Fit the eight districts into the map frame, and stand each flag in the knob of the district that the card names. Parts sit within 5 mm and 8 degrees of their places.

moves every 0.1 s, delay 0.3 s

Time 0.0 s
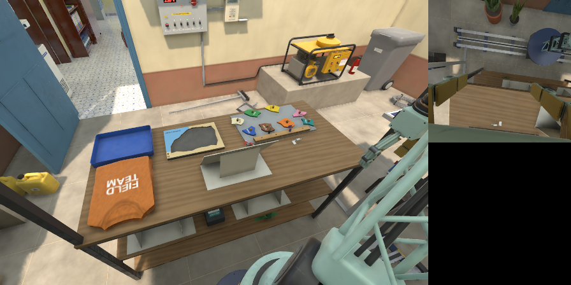C546 R668645363500600500404500472176e613467315

hold
B500497503
B500490511
B500479522
B499468533
B498458543
B497449551
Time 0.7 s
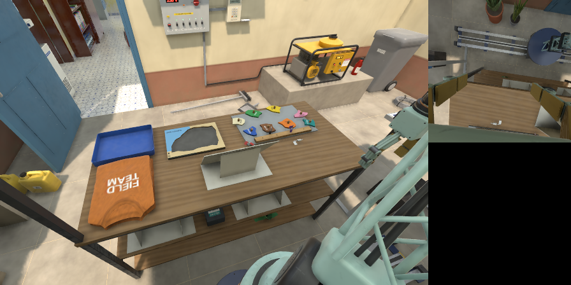C546 R668645363500600500404500472176e613467314

B495442558
B492437564
B488433568
B485432570
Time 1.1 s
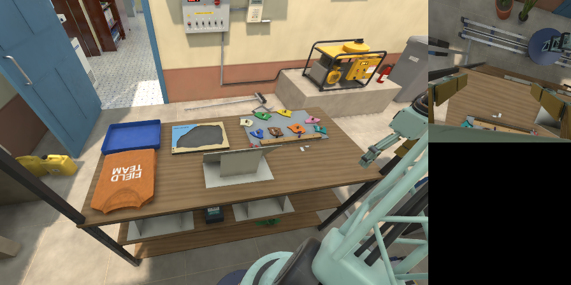C546 R668645363500600500404500472176e612467313

B481433570
B478437567
B477442563
B477448558
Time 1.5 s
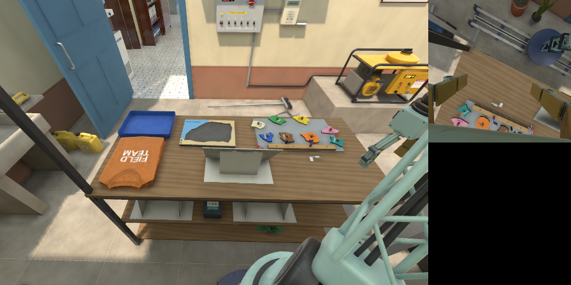C546 R667645363500600499404500472176e611467314

B478456551
B480464542
B484474532
B489483521
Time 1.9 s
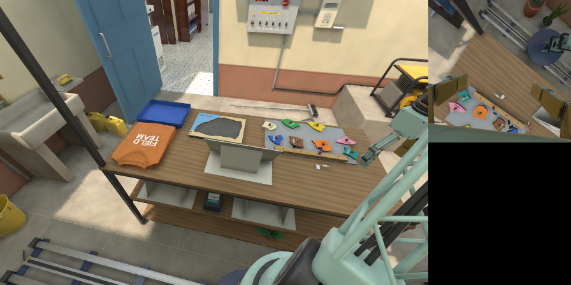C546 R667645363500600499404500472176e613467315

B495492510
hold
hold
hold
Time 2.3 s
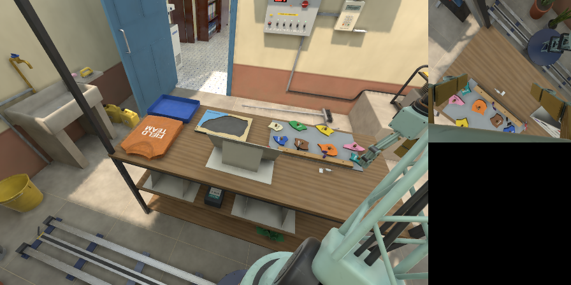C546 R667645363500600499404500472176e613467315

hold
hold
R503492503500500500460
R507487508500500500460
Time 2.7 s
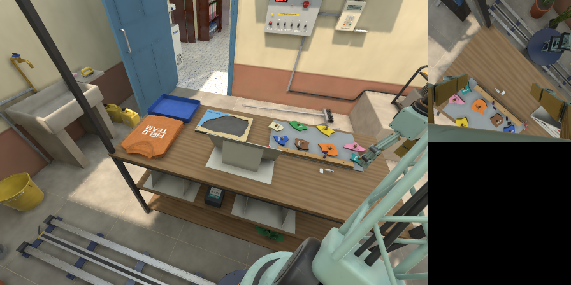C546 R667645363500600500404500472176e613467315

R516492520500500500460
R525504532
R531517538500500500460
R531523536500500500460
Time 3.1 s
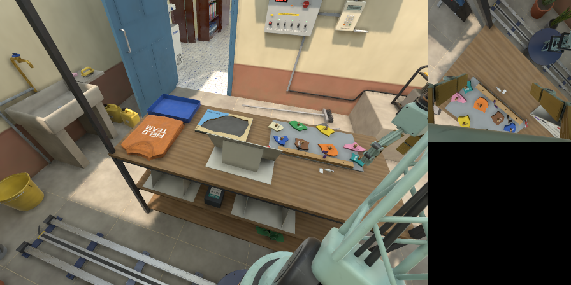C546 R670641365500600500404500472171e613466315

R530527535501500499460
R529530535501500499460
R527531533502500498460
R528533533502500498460
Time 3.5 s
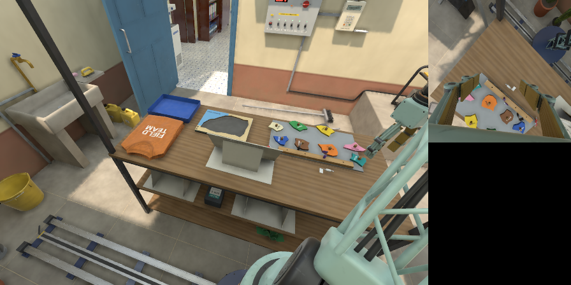C546 R682648379499600499404498472114e621476324

R527535533502500498460
R526535532502500498468
R525537530
R524537529
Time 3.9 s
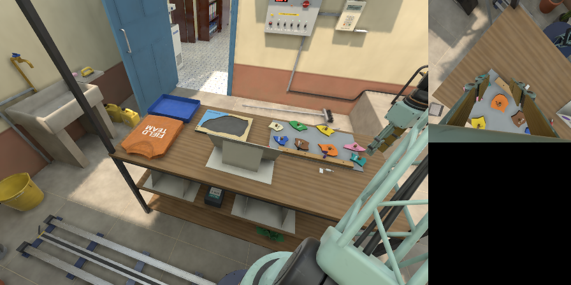C546 R693661393498600498404498472056e632491336

R520537525
R516533520
R510525512
R505518506
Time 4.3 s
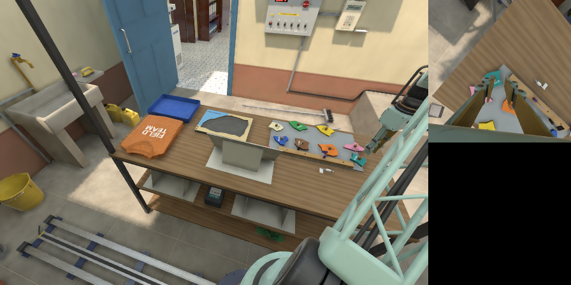C546 R704676405498600498404498472032e641508346

R502509502
hold
hold
hold
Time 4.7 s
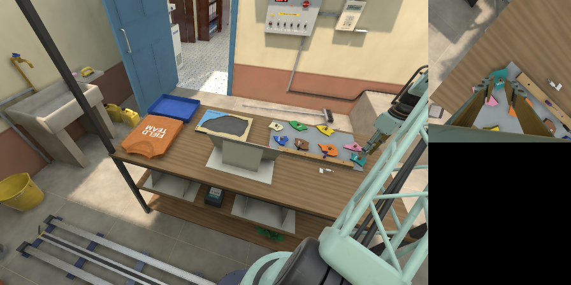C546 R707685410499600499404499472032e646519351

hold
hold
hold
R498510501
R497520501
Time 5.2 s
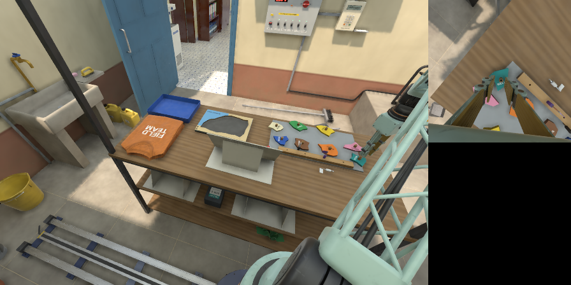C546 R707686410500600500404500472032e646519351

R496525502
R496520501
R497513501
R499507501
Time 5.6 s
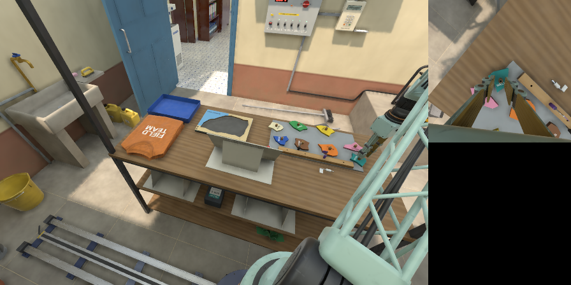C546 R707691410500600500404500472032e647521352

R500502500
hold
hold
R500500500500500500468
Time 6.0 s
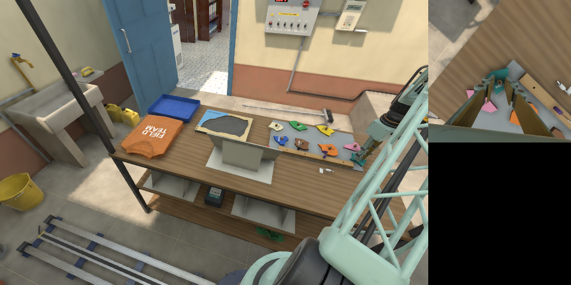C546 R706696410500600500404500472032e648525354

hold
hold
hold
hold
hold
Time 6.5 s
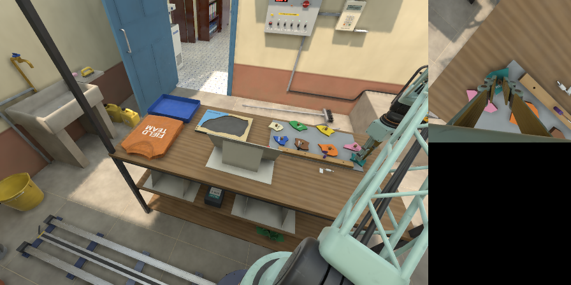C546 R706696410500600500404500472020e648525354

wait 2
R499489500
R496478501
R482468505500502500500
R468468511499505500500
